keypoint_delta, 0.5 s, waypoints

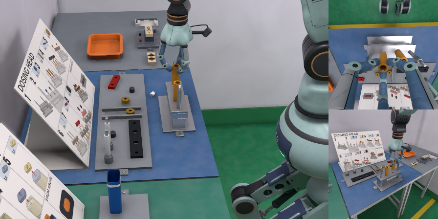R 41 661 1197, 0 100 1, -44 1 -90, 19, tips 0 -17 146, 15 9 146, -15 9 146. Camera 811, 0 56 83, 100 -1 0

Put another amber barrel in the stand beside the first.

R500508500495500486508500512t500510496i487492493m513492493
